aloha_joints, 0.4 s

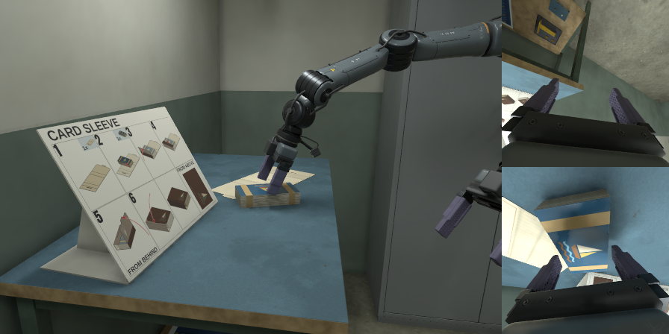R joints 87 23 -123 40 -48 7 123, 734 -377 56, 36 -14 -92, 12 99 -10, 94. L joints 15 15 -31 108 3 -79 30, 573 126 87, 64 0 -77, 0 100 0, 94. Torso joints 458. Base. Camera 1091 523 359, -31 -91 -26, -95 32 0
[0.267, 0.261, -0.541, 1.878, 0.060, -1.381, 0.531, 1.00, 1.520, 0.407, -2.151, 0.693, -0.833, 0.129, 2.142, 1.00, 0.458, 0.000, 0.000, 0.000]

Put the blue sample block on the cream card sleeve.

[0.267, 0.261, -0.541, 1.878, 0.060, -1.380, 0.531, 1.00, 1.502, 0.411, -2.147, 0.676, -0.815, 0.138, 2.132, 1.00, 0.458, 0.000, 0.000, 0.000]
